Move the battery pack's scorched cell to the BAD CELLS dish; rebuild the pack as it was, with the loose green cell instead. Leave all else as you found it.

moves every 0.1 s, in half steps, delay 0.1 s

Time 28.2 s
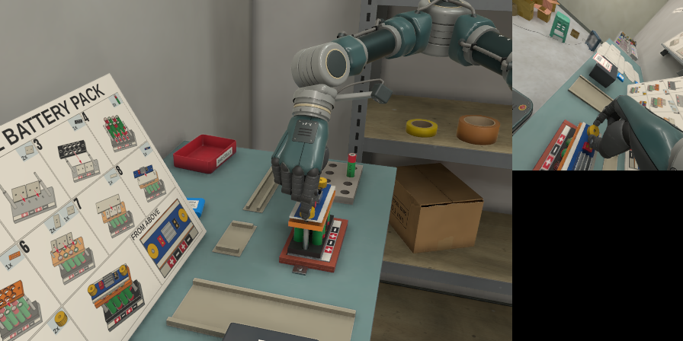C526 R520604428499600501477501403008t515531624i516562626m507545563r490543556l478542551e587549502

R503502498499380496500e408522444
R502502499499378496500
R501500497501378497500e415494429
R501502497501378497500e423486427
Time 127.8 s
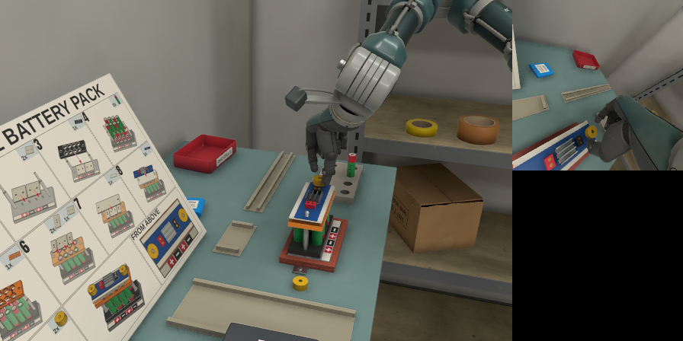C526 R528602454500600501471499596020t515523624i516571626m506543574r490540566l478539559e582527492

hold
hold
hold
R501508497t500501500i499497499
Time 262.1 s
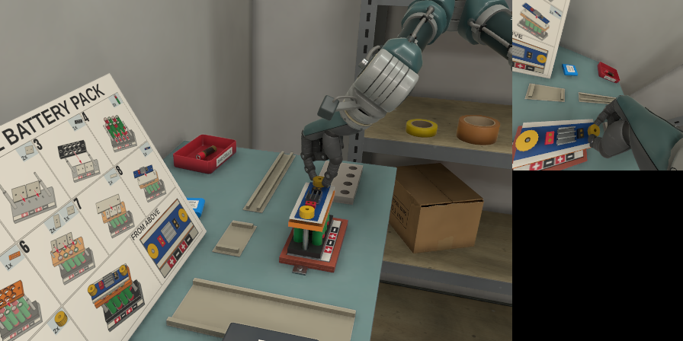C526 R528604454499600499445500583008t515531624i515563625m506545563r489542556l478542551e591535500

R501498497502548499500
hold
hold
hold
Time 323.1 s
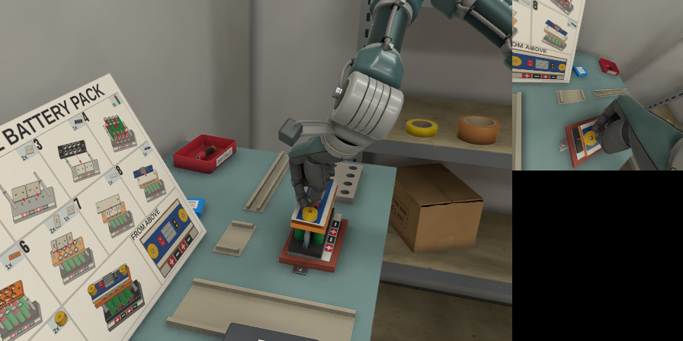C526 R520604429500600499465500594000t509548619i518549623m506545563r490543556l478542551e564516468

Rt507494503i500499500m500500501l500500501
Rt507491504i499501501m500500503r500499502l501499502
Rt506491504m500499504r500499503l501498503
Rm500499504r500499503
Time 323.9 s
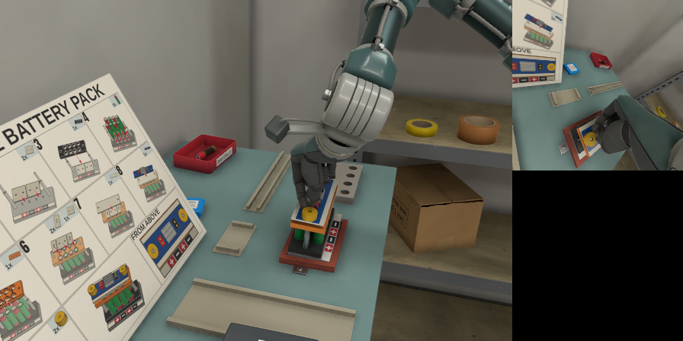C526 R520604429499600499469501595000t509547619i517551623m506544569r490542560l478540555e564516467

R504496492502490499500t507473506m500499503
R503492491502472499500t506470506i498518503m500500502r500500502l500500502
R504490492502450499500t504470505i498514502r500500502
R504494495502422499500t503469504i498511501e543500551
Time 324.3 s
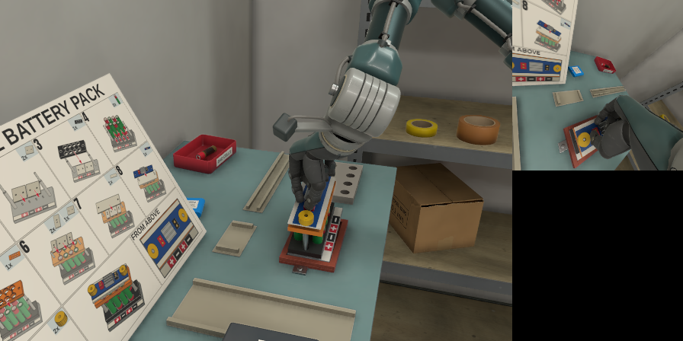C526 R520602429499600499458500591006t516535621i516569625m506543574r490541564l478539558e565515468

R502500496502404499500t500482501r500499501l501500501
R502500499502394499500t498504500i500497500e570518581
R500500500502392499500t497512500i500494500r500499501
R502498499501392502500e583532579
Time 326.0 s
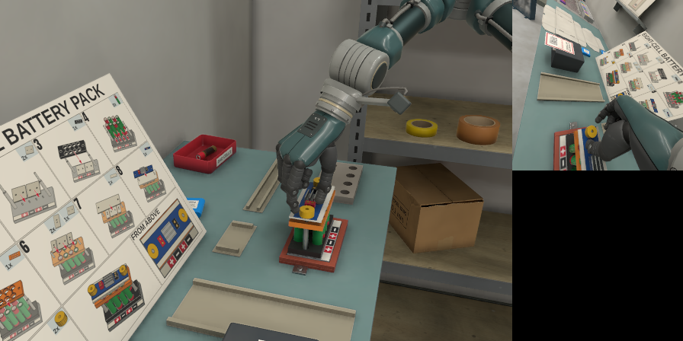C526 R520602428500600500419500442021t515522625i515571626m506543574r490540566l479539559e595529499

R502518496t500506500i501493500
R502518496t500506500
Rt499506500i500493500
Rt500506500i500494500
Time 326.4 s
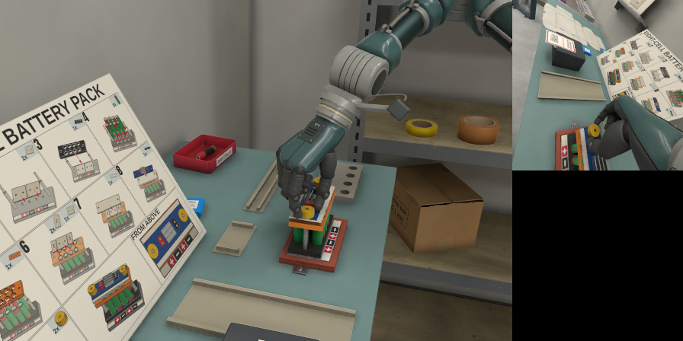C526 R520605428500600500419500442013t515527625i516566626m506543574r490540566l479539559e594530499

R502500499500502500500t500506499i500498499
R502502499500518500500t500507499i500499499e501512504
R502502499500536500500t500507498i501490498r500500499e496516505
R501500497501560502500t501512496i502482495m500500497r500500497l500500498e486524504
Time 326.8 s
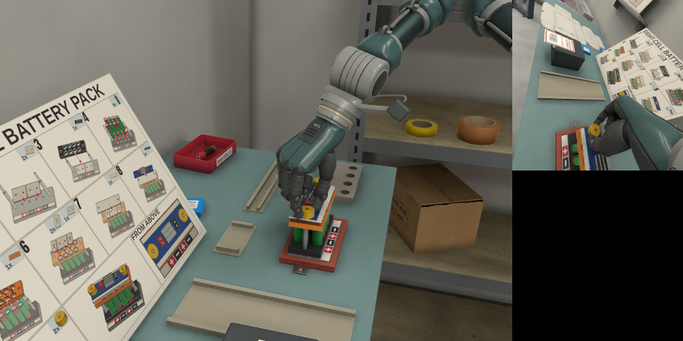C526 R520605428500600500414500448008t514531625i515565626m506543574r490540566l479539559e593532500

R499500498501576502500t503517494i503477492
R500500500501586502500t504518494m500500497r500500497l501500497
R500500500500588500500t506519494i504480493m500500497r500500497
R502500499501576502500m500500497r500500497l501501497e443480461
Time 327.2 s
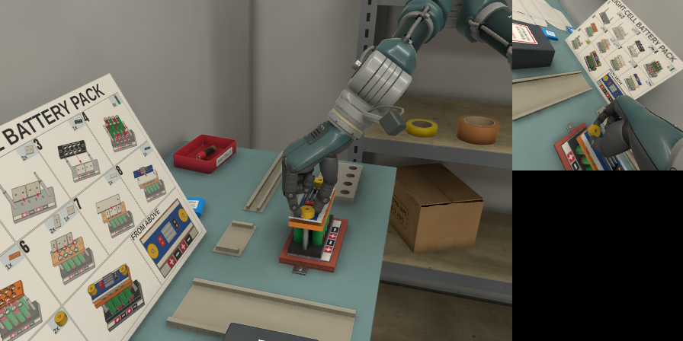C526 R520605428500600500401500490007t512531624i515562626m507544571r490540563l479539557e588533498

R503500501503558501500m500500497r500500497
R502498499502534499500
Rt507519494i500481493m500500497r500501497l500500498
hold
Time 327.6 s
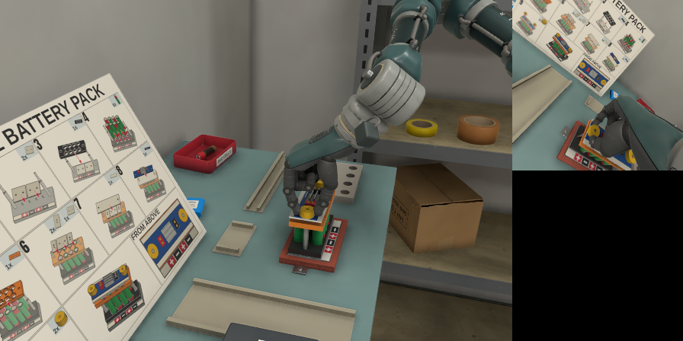C526 R520605428500600500405500531007t512531624i518561626m507544568r491540560l479540554e579530492

Rt507519494m500500497l500500498
Ri503482494m500501497r499501498l500501499
R503498498500508500500
R503498498500524500500
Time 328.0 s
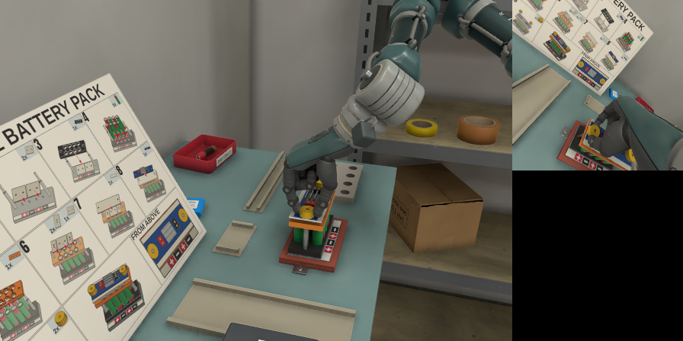C526 R520605428500600500405500532008t515530625i515562626m507544564r490541557l479540552e579530491

R501500497500546500500t503519494r500501499l500501499
R501500497500568500500e447482449
R501498497500584500500
R502498499502590499500
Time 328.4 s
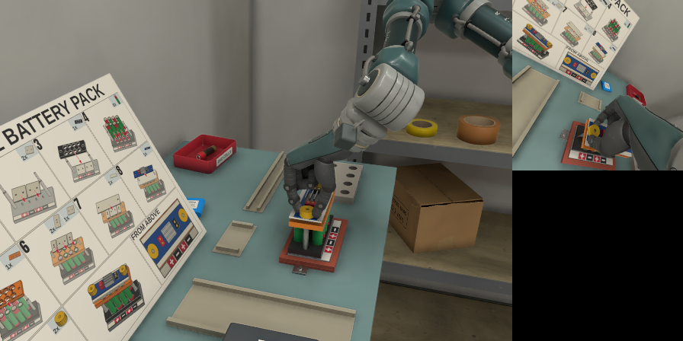C526 R520605428500600499418500558008t515530625i516562626m507545563r490542556l478542551e572528486

R502498499502582499500
R503498498501566502500
R503498498501544502500e478500474
R503498498500522500500t508519494r500501500
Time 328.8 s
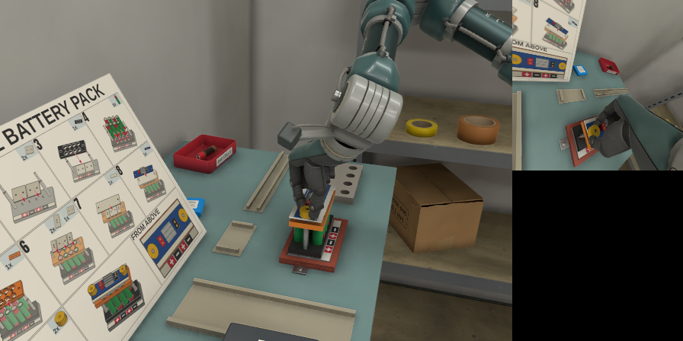C526 R520605428499600500465500594008t513530624i516562626m507545563r490542556l478542551e561528474

hold
hold
hold
R501498497500498500500t502511497i501490497
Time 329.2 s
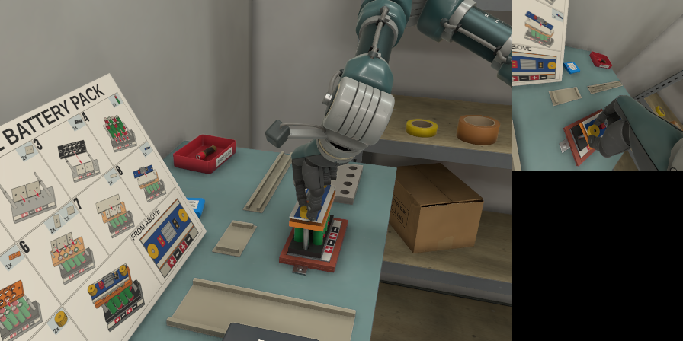C526 R520605428500600500470500595008t515530625i516562626m507545563r490543556l478542551e561528474

R501498497500494500500t500501500i500499500
R501496497t500499500i500501500
R501494497500494500500t500499500i500501500
R501488497500478500500t500498500i500502500
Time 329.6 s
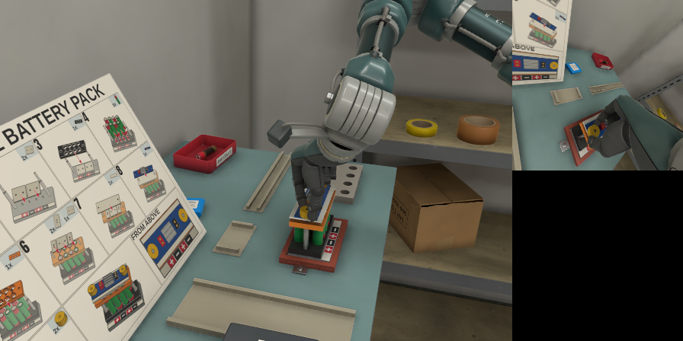C526 R520605428500600500467500594011t515529625i515563626m507545563r490543556l478542551e561528474

R502482499500452500500t500498500i500502500
R502486499500420500500t501493499i500508499m500500502r500499502l500499501e553496554
R502494499500396500500m500499507r500500504l501498505e571504571
R503500498500384500500t500496500m500498508r500499504l500499504
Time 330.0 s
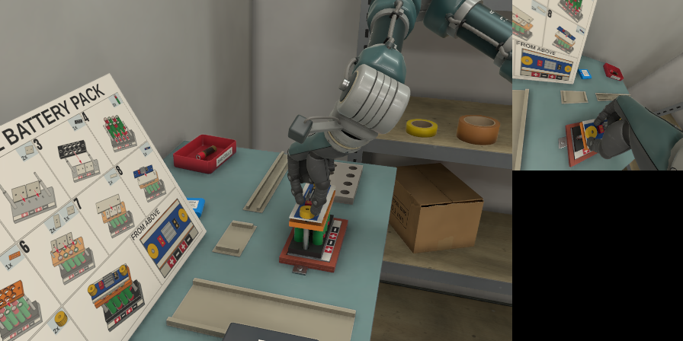C526 R520602428500600499440501580016t515525625i515567626m507545563r490543556l478542551e567526480

R502500496500382500500t500499500i500501500m500499507r500498506l500499503
R502500496500388500500m499500505r500498505l500500502e592536573
R501500497500394500500t500501500r500499504e583520553
R501500497500406500500l500500502
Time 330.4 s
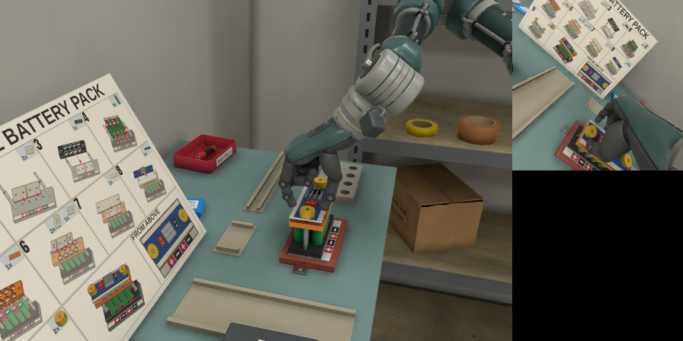C526 R520602428501600500400501504021t515522624i515572626m506543573r490540564l478540556e588532497

R501500497498416501500r500500502
R501500497497422499500l500500502
R501500497497424499500
R501500497500426500500e502544513
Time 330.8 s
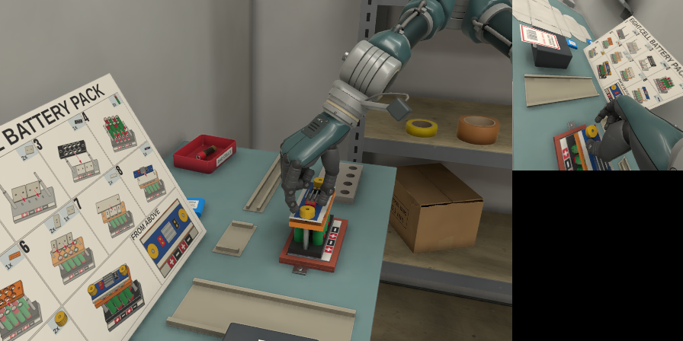C526 R521602428501600500412501453020t515522624i516572626m506543574r490540566l478540558e594535501

R501500497501426502500l501499501e490568514
R501500497500420500500e475590509
R502500499500406500500e461586499
R502500499499392498500
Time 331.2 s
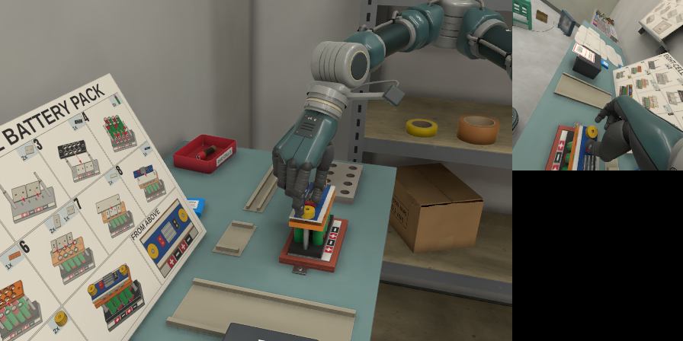C526 R520602428500600500454500411020t515522624i516572626m506543574r490540566l479539559e590551503

R502500496500384500500
R501498494500380500500e413518452
R502500496500380500500
R501498497502380499500e411496434
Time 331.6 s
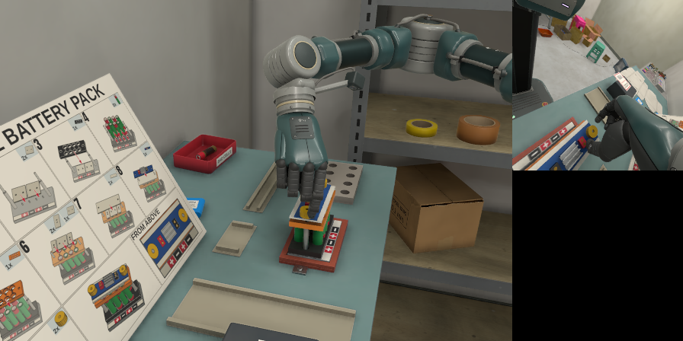C526 R520602428500600500521500402020t515522624i516572626m506543574r490540566l479539560e578556498

R501500497502380499500e418486430
R501498497503380501500
R501500497503380501500e435464428
R499498498503380501500e450424428
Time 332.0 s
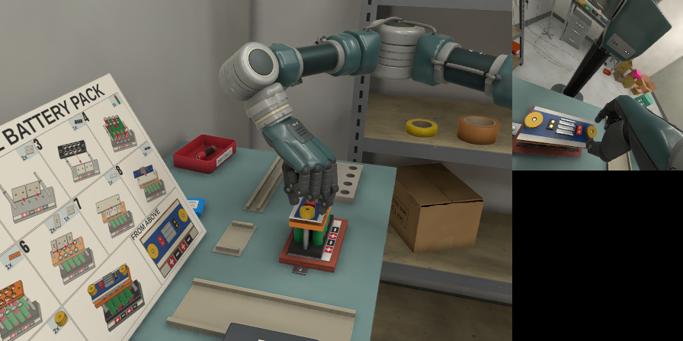C526 R520602428500600499587500450020t515522624i516572626m506543574r490540566l479539560e562555485

R500496500504380499500e465394425
R503496501504386499500e478400431
R502496499503406501500e490432452
R502498499500432500500
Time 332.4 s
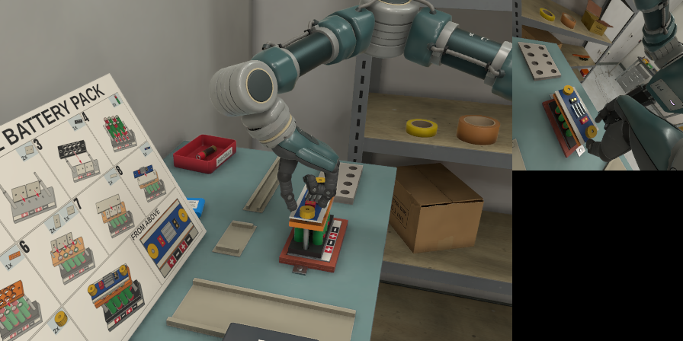C526 R520602428500600500595500530020t515522624i516572626m506543574r490540566l479539560e554538471

R500502500500464500500
hold
hold
R502498496
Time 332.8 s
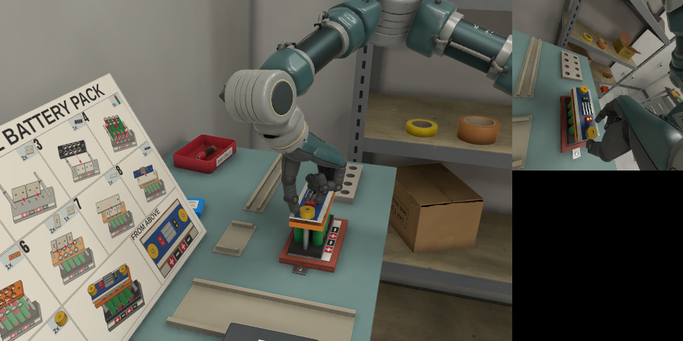C526 R520602428500600500581500558020t515522624i516572626m506543574r490540566l479539560e554535468

hold
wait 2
R501508497t500503500i500496500
R502516496t500505500i500495500
R503514498i500495500
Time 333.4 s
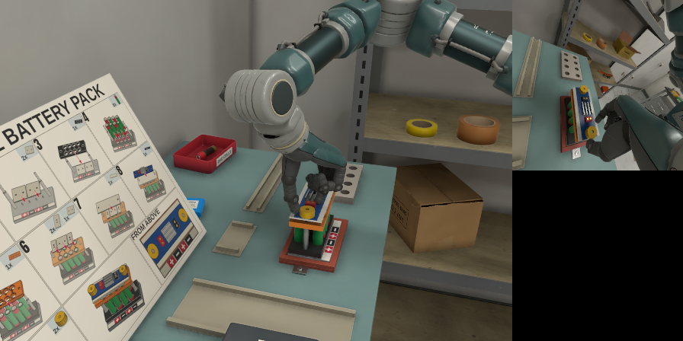C526 R520603428500600500582500558019t515523624i516571626m506543574r490540566l479539560e554535468

R503506498t499504500i499495500
Rt500504500i500495500
R501500497500502500500t500504500i500494500
R501498497500516500500t500499500i501494500e499500498
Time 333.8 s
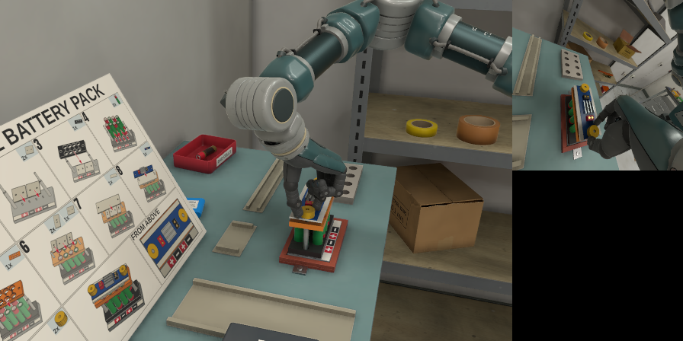C526 R521605428500600500582500558011t515528625i515565626m506543574r490540566l479539560e553536468

R501500497500534500500t500501499i500497499
R501500497500558500500t501508498i501492497m500500499r500500499l500500499e504506509
R501500497500576500500t501515496i502486495m501500497r500500497l500500497
R501498497500584500500t502518495i503483494l501500497e516508528
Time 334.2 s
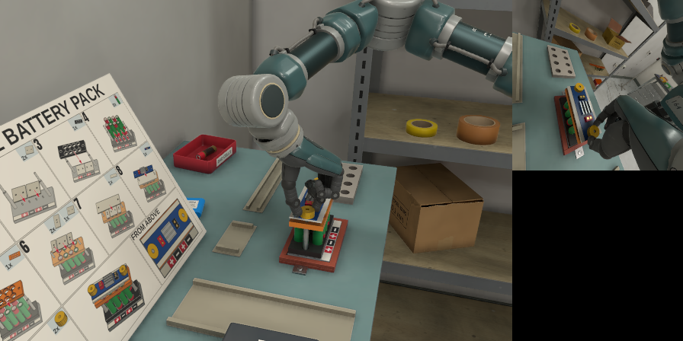C526 R520605428500600500595500532009t514529624i516562625m506543574r490540566l479539559e554537470

R503500498500582500500t504517495m500500497r500500497
R502498496501570502500t507517495m500500497r500500497l501501498
R502500496500552500500t510517495m500500497l500500498e518502524
R502500496498528501500i500485494m500500497r500500497l500500498
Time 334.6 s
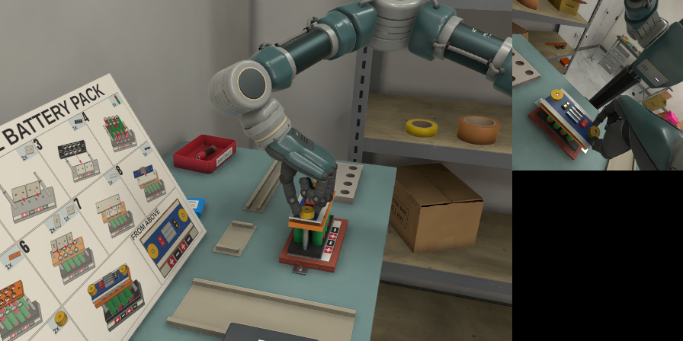C526 R520605428500600500599500484007t509530624i518560625m506543570r490540562l479539556e557538475

Rt511518495m500500497r500500497l500500498
R501498497500502500500
Rt511518495i502486495m500500497r499501497l500501498
hold
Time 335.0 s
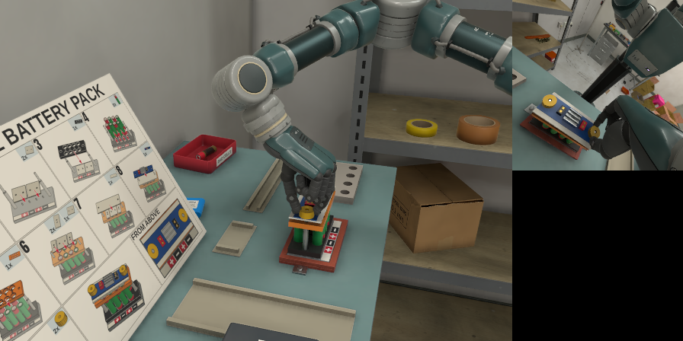C526 R521605428500600500596500472008t511529624i516560625m507544566r491540559l479540553e559538477

R502500496500510500500
R502500496500526500500m500501498r500501499l500501499
R501500497501548502500
R502500499501568502500e534498537
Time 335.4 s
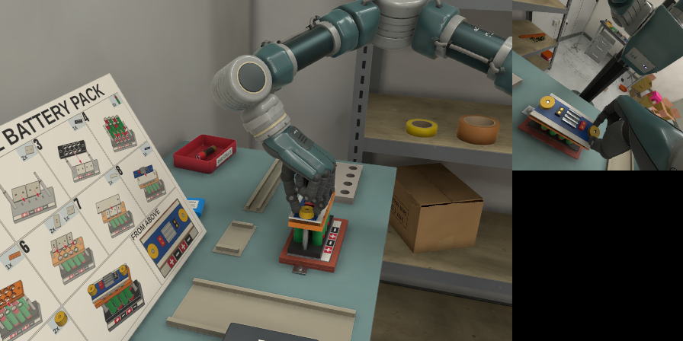C526 R520605428500600500594500465008t513529624i516561625m507544564r490541557l479541552e560538478

R502500499500582500500r500501499e545508549
R502500499498586501500
R499500496498578501500
R498498494499562503500t502515495r500501499l500501500
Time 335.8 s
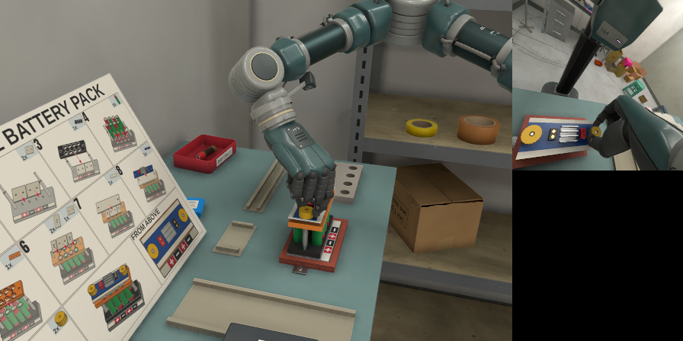C526 R521605429500600500558500419006t517532624i516560625m507545563r490542556l478541551e571539489

R497500492501540502500
R496500493501520502500t508516495
R497500495
hold
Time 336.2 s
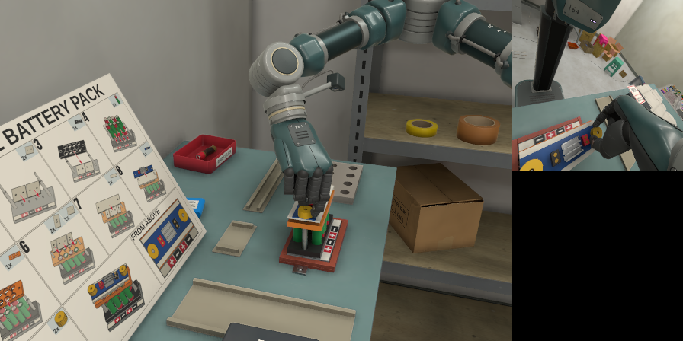C526 R521604428500600500537500407006t512531624i517559625m507545562r490543556l478542551e574539492

hold
R497500495498498501500t506509498i500494498
R497500495498496501500t499500500i500500501
Rt500499500i500501500
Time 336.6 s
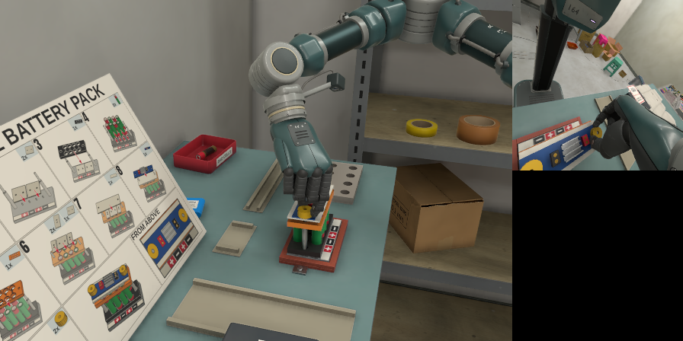C526 R521604428500600500538500407007t512530624i517559625m507545562r490543556l478542551e574539492

R498498494501504502500t500499500i500502500
R499486496t499499499i500502499
R501470497t498498499i500502499
R504448499t500492500i499509500m500499504r500498504l501498502e508476497
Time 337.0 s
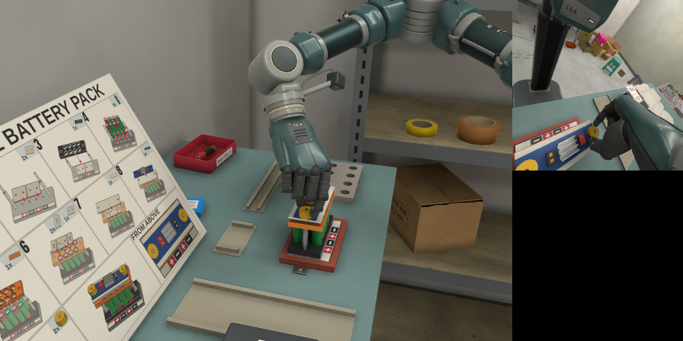C526 R520602428500600500536500407011t512528623i517562624m507545562r490543556l478542551e575538492

R509434496t502487501i499515501m500498507l500499503e512468497
R519428492t503484501i499518501m500499509r500498507l501498505e519468500
R533432488t502483500i499518500l500499504e525472505
R551434483t501489500m500501504r500500504e535472510
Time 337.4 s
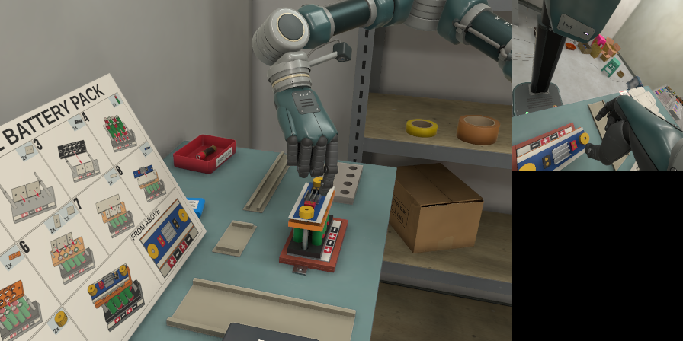C526 R524588427500600500537500407038t514510625i516583626m507543572r490540563l479540556e579532492

R565436479r500500502l500500502e542472513
R571440477m500500502r500500502
R568444476i500501500r500500502l500500502e538496518
R554456481e527504516
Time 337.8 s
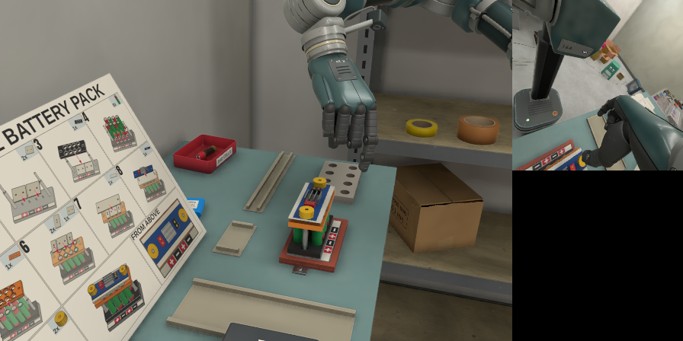C526 R535577424499600500537500407047t515504624i515589625m507543574r490540565l478540558e586527494

R537472487
R519486492l501499501
hold
hold
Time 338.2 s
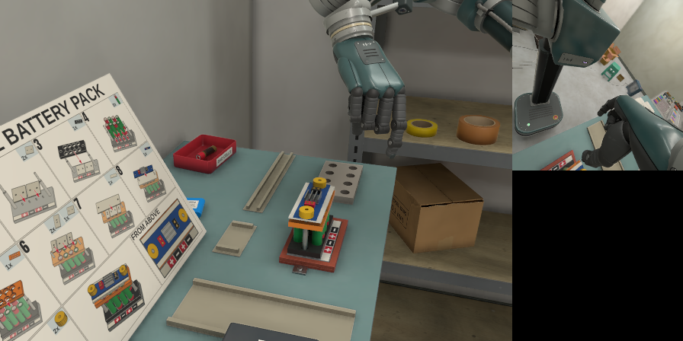C526 R542572422500600500537500407047t515504624i515589625m507543574r490540566l479539559e590527496

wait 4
R501498494
hold
hold
hold
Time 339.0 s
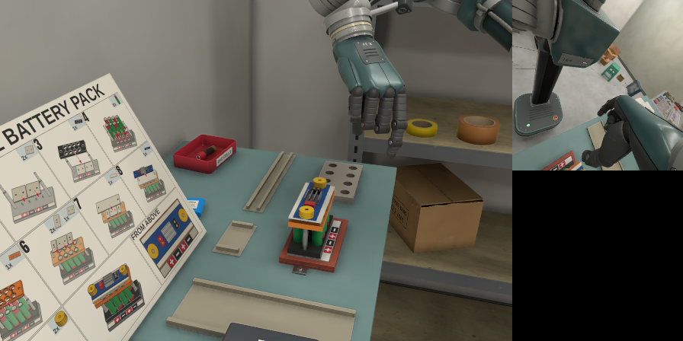C526 R542572422500600500537500407047t515504624i515589625m507543574r490540566l479539560e590527496

R501500497
hold
hold
hold
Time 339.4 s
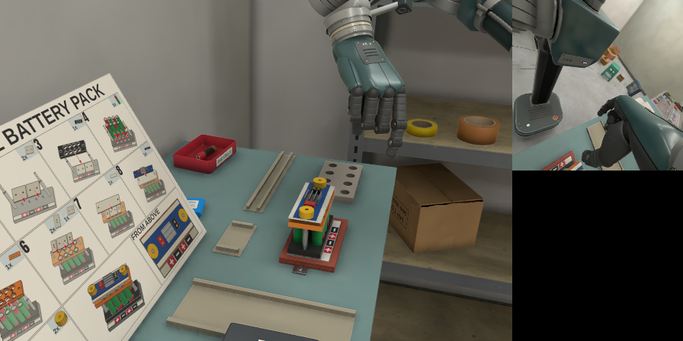C526 R542572422500600500537500407047t515504624i515589625m507543574r490540566l479539560e590527496

hold
hold
hold
hold
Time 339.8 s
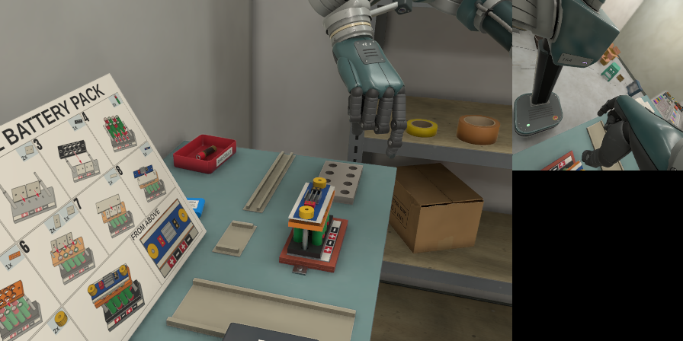C526 R542572422500600500537500407047t515504624i515589625m507543574r490540566l479539560e590527496

done
